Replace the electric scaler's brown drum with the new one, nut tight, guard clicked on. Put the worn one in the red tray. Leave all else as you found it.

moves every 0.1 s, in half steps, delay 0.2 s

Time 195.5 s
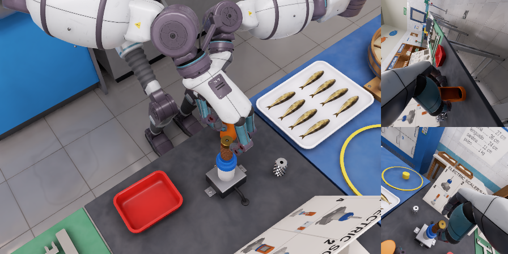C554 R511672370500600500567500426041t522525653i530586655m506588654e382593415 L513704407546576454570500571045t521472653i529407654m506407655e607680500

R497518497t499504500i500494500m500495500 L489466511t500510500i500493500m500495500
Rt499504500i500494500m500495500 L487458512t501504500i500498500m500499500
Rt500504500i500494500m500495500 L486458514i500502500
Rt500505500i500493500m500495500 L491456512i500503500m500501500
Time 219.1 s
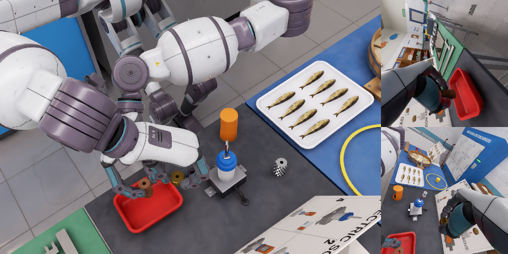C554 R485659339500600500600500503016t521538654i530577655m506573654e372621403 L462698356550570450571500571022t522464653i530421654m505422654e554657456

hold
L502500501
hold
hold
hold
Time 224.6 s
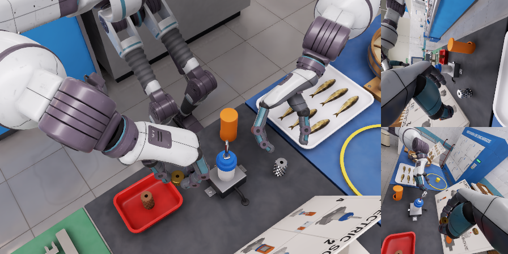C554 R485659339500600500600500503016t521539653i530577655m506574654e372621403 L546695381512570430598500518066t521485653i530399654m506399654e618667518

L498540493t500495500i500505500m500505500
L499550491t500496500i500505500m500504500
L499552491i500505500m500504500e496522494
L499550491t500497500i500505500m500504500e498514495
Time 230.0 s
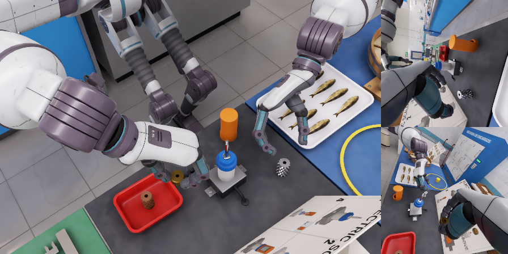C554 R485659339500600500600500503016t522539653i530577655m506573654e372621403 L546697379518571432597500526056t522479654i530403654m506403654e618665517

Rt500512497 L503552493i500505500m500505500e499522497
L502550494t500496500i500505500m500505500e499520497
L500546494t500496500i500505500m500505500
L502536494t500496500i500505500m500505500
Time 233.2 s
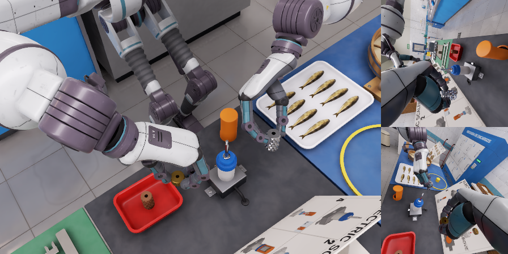C554 R485659339500600500600500503016t521539653i530577655m506574654e372622403 L532670375528571435592500540020t522463653i530423654m506421654e610645506

L417472487500490500500e456462448
L409494486500490500500e454468448
L425506490500492500500
L448506495500494500500
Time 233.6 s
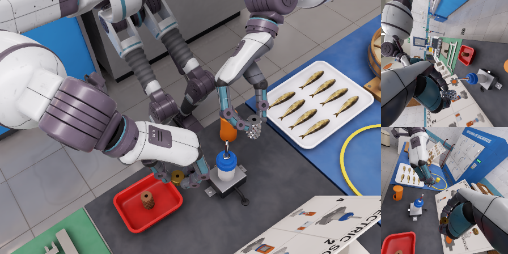C554 R485659339500600500600500503016t521539653i530577655m506574654e372622403 L519662373532571438589501546020t522463653i530423654m506421654e601637496

L477502498
L494500500
hold
hold
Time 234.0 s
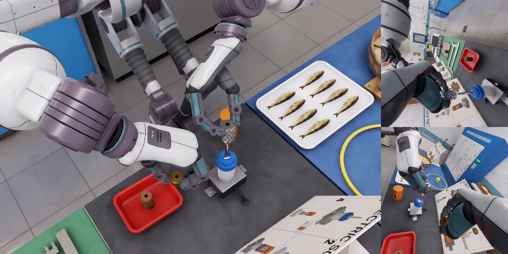C554 R485659339500600500600500503016t521539653i530577655m506574654e372622403 L510663371535571439587500550020t522463653i530423654m506421654e597635491

L500502500501500503500
L500502500503500503500
L502504501505500504500
L502504501507500503500
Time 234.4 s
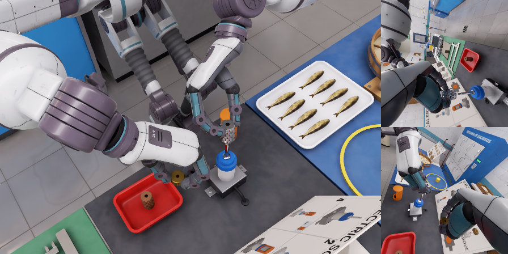C554 R485659339500600500600500503016t521539653i530577655m506574654e372622403 L510663371534572440587501550020t522463653i530423654m506421654e597636491

L502508501506500502500
L500510500
L500512500
L500512500
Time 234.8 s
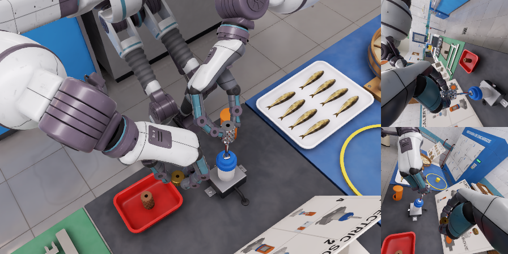C554 R485659339500600500600500503016t521539653i530577655m506574654e372622403 L510664372533575442587501550020t522463653i530423654m506421654e597637491

L500510500
L500508500
hold
Lt500488497
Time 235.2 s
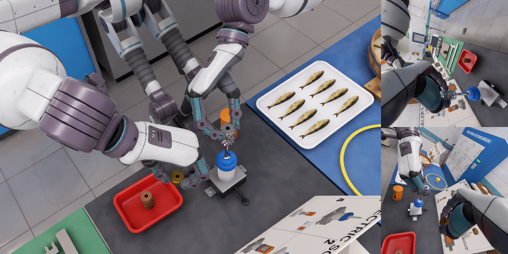C554 R485659339500600500600500503016t521539653i530577655m506574654e372622403 L510667372533575442587501550020t522463653i530423654m506421654e597638491

hold
hold
L500504500
L500510500
L500518500
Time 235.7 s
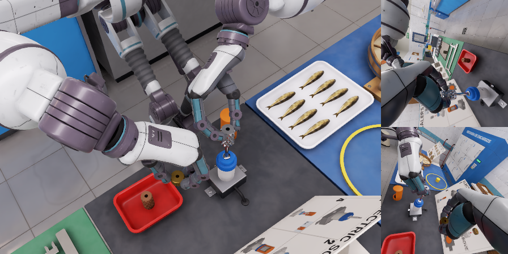C554 R485659339500600500600500503016t521539653i530577655m506574654e372622403 L510668372533575442587501550020t521463653i530423654m506421654e597638491

L500524500e501508498
L499536502e504514501
Rt501512497 L499542502e504520500
L500548500e503524497
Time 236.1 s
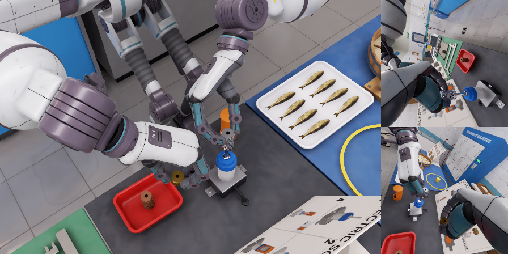C554 R485659339500600500600500503016t521539653i530577655m506574654e372621403 L510672372533575442587501550020t521463653i530423654m506421654e598640491

L500542500
L500530500
L500514500
hold
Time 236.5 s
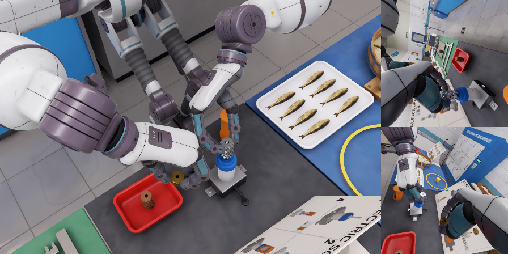C554 R485659339500600500600500503016t521539653i530577655m506574654e372622403 L510681372533575442587501550020t521463653i530423654m506421654e599645490

hold
L502504501502500501500
hold
hold
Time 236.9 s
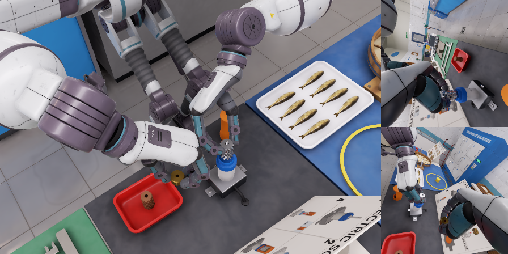C554 R485659339500600500600500503016t521539653i530577655m506574654e372622403 L510681372532575442587501550020t521463653i530423654m505421654e599646490

L500502500t500491498i499505499m501504499
R502500501 L500500500t500497499i500502499m500502499
R506502507500496500500 Lt500501500i500499500m500499500
R513506516500490500500
R525510529500480500500 L499494504t500501500i500499500m500499500
R535514542500472500500 L496486509i500499500m500499500
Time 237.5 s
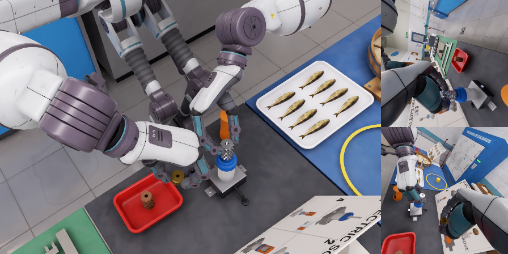C554 R486659340500600500600500505016t521539653i530577655m506574654e373622403 L510681372532575442587501550023t520464653i530422654m505420654e599645490

R540518550500466500500 L491474518t500503500i500497500m500497500
R543518554500464500500 L486466525t500506500i500492500m500493499
R543518554500464500500m501496498 L483462532t501510500i500489500m500490500
R543518554502464501500t502513497i499491497 L485466539498498499500t501511500i500487500m500489500
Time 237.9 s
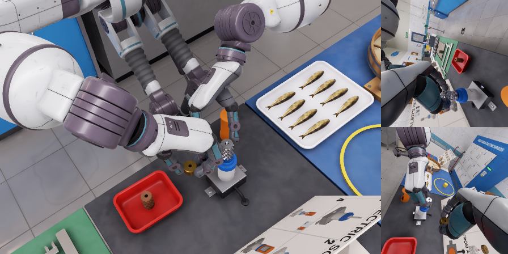C554 R493663349500600499597500526016t521539653i530577655m506574654e378622400 L508678374532575442587501550027t520466653i530420654m505417654e599643491

R543520554502466501500 L489486556499492497500t501512500i500488500m500489500e511474521
R544518552500466500500t501514496i499490497 L493506572499486497500t500512500i500488500m500489500
R542518553500466500500t501515496 L497524589497480497500t500512500i500489500m500489500
R539514548502468501500 L500536599497478497500t500509500i500491500
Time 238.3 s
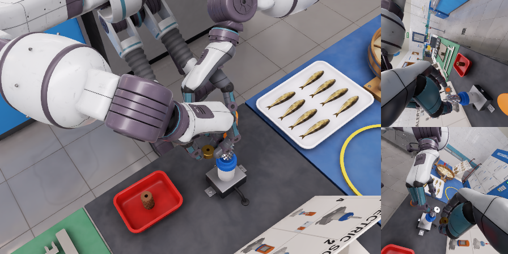C554 R503667361500600499586500552016t522539653i530577655m506573654e385622397 L506673386536574443584501554058t521481653i530403654m505402654e601638495

R531514536502476501500t500515496 L499542601498478495500
R519508523500484500500 L502538593500478496500e506492513
R508504512 L500530571500482496500
R500500504503498499500 L498518549499488497500
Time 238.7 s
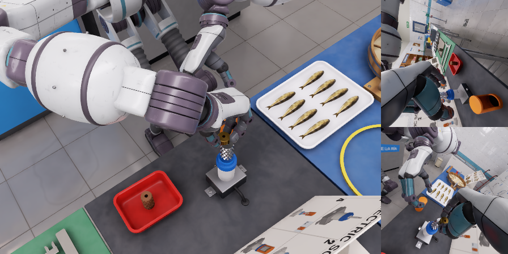C554 R509670369500600499576501565016t522539653i530577655m506574654e392621395 L506680404545572447576501565074t521489653i530395654m505395654e605640499

L499512523501494498500
L500504506
hold
hold
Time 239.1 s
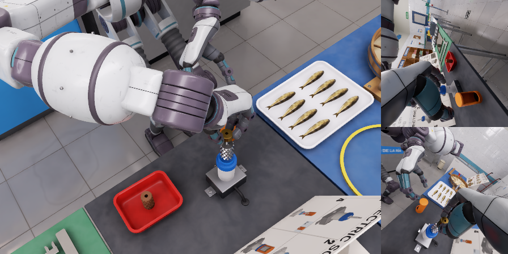C554 R510670370500600500574500567016t522539653i530577655m506574654e392622395 L507683413550570449571501571074t521490653i530395654m505395654e605639500

R500500500
R501504498
R501508496
R501512496
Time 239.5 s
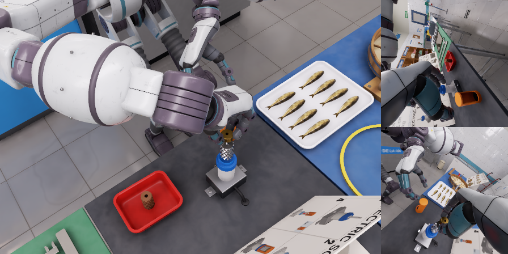C554 R510670370500600500574500567016t522539653i530577655m506574654e392622395 L506683413550571450571500571074t521490653i530395654m505395654e605639500

R503514499
R503514499
R500514500
R500516500i500489496m500495498
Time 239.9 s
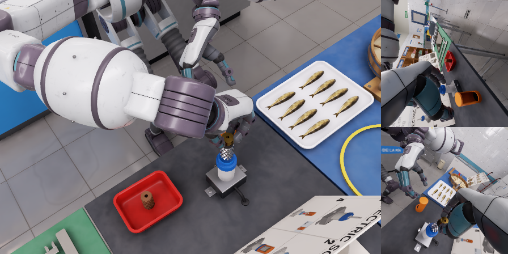C554 R510673369500600500574500567016t522539653i530577655m506574654e393623394 L507683413550571450571500571074t521490653i530395654m505395654e605639500

R500518500t500516495i500488496
R501520498499504502500
R501518498499526502500i499490497
R498516499500552500500
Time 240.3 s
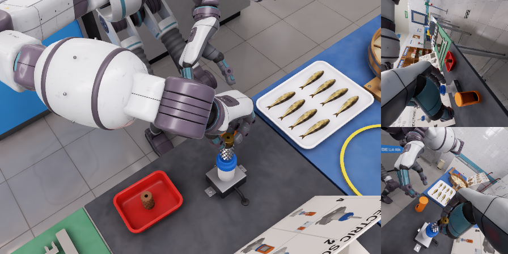C554 R511673369500600500576500565015t521539653i530576654m506574654e393623394 L506683413550571450571500571074t521490653i530395654m505395654e605639500

R498514499500568500500
R498514499500570500500
R501514498500570500500t503516496
R501514498501570498500
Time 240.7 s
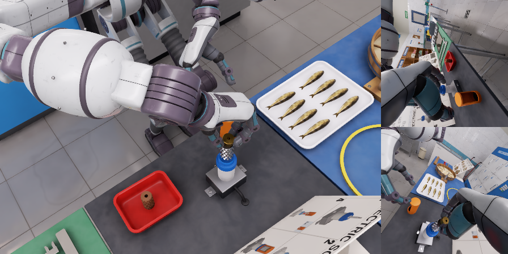C554 R510673369499600500595501530015t519539653i530576654m506574654e383619399 L506683413550570450571500570074t521490653i530395654m505395654e605639500

R501514498499570497500
R501514498498570499500
R500514500500570500500
R502514501500570500500
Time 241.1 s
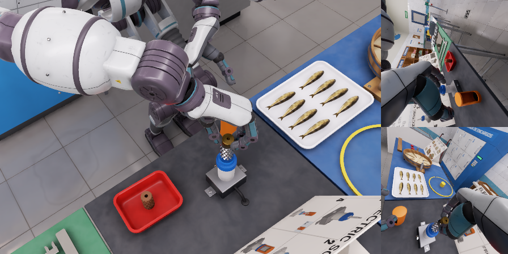C554 R511673369500600500598500481015t520539653i530576654m506574654e377610406 L506683413550570450571500570074t521490653i530395654m505395654e605639500

R500514500498570499500t504516496
R500514500497566501500
R500512500499542502500
R500514500499518502500
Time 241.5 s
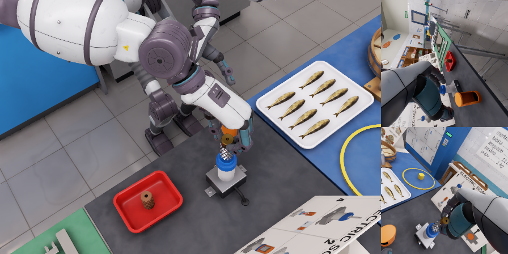C554 R510674369500600500578500437015t520539653i530576654m506574654e382592416 L506683413550570450571500571074t521490653i530395654m505395654e605639500

hold
hold
R501498498498500499500
R500498500496500499500t501518495
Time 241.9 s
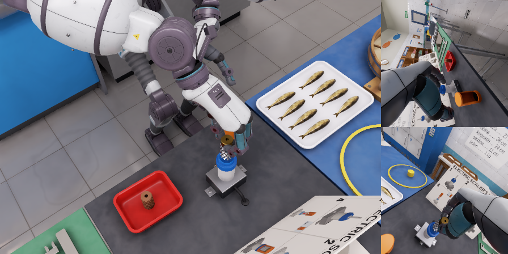C554 R510675370500600500573500431015t523538654i530575654m506572653e384589418 L506683413550571450571500571074t521490653i530395654m505395654e605639500

R498498499492500499500
R497500501490500498500
R499500502492500499500e489506500
R497502501494500498500e486518492
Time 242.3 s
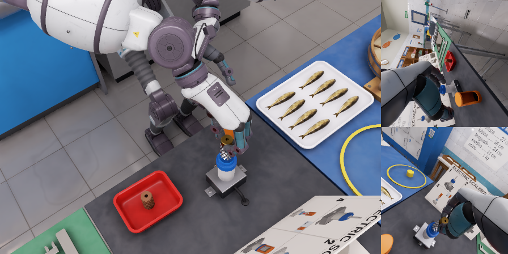C554 R510675370501600494573496432015t523538654i530576654m506573654e384588419 L507683413550571450571500571074t521490653i530395654m505395654e605639500

R498504499496500499500t500516495i499491497m501497498e485520488
R498506499i499490497m501496498e490518487
R499508497t500517495e495514490
R501508498500502500500t499516495
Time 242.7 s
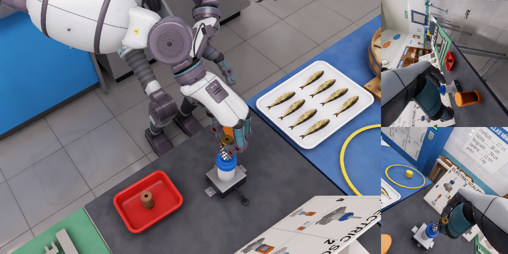C554 R510675370502600492573493432016t523539653i529577654m506574654e381591417 L507683413550570450571500571074t521490653i530395654m505395654e605639500

R501508498500516500500
R499508497500528500500e521488502
R499508497500522500500e514496497
Re506502496
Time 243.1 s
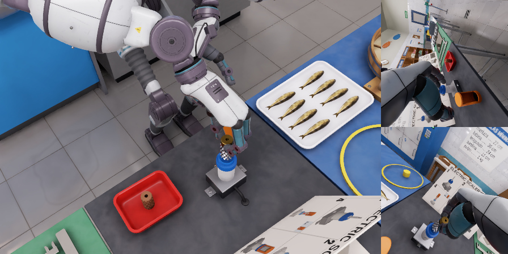C554 R510676370501600492566493425016t522539653i529577654m506574654e383590417 L506683413550570450571500571074t521490653i530395654m505395654e604639500

hold
hold
R500508494507502505500t500512497i500492498m500496499
R503508488513502510500t500504499i500497499m500499499
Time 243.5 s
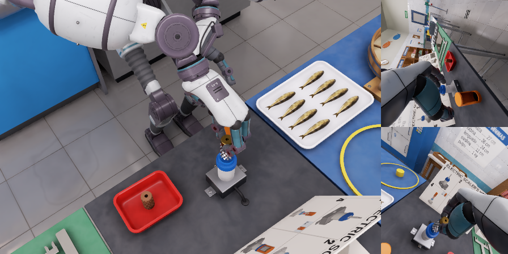C554 R510676370501600492563493423016t521539653i529576654m506574654e384590417 L506683413550571450571500571074t521490653i530395654m505395654e605639500

R505508481522500515500t500499500i500501500m500501500
R507506477528500517500
R506504479528500515500t499501499i500502500
R510502485522500511500i500502500m500502500e527526470
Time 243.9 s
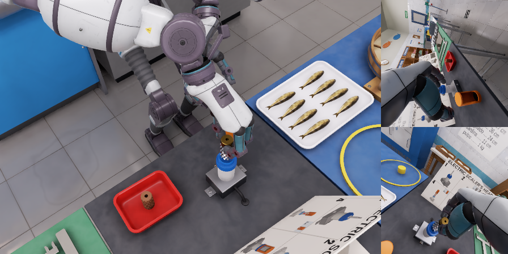C554 R511676368491599508562512423023t523532654i530577654m506574654e390590415 L506683413550570450571500571074t521490653i530395654m505395654e604639500

R524502492512494507500t499504499i500504500m500504500e526532467
R543500495504490501500t499503498i500507500m500508500e533524472
R550498487500486500500t500502498i500509500m500511501
R544498474500486500500t502504498i500510500m500512501
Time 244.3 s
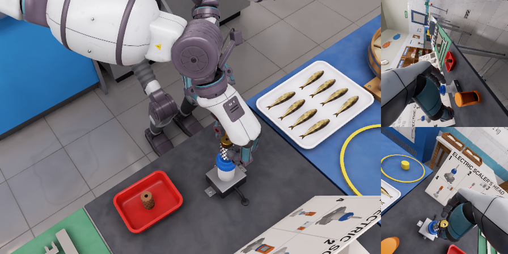C554 R514676367487598515564520426037t520523655i530581654m506578653e395595409 L506683413550570450571500571074t521490653i530395654m505395654e604639499

R524500460500486500500t499508498
R502502456500486500500t496509498
R478502463500484500500t492507498
R459504478500484500500t489504499
